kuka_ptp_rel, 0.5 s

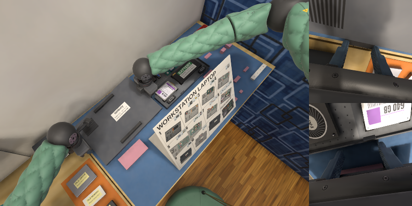R joints 79 49 -105 104 77 -69 148, 729 -257 30, 0 1 -100, -100 1 0, 70. L joints 58 37 -77 102 64 -88 -28, 732 114 32, 0 0 -100, -100 0 0, 47. Torso joints 800. Base. Camera 401 -6 793, 31 -29 -90, -71 -70 -2

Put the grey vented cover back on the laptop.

R: PTP_REL {A1 -0.06, A2 0.14, A3 0.02, A4 -0.04, A5 -0.03, A6 0.06, A7 -0.16}
R: GRIP(80.3)
L: PTP_REL {A1 0.29, A2 0.15, A3 0.25, A4 0.41, A5 0.32, A6 -0.45, A7 0.12}
L: GRIP(47.0)
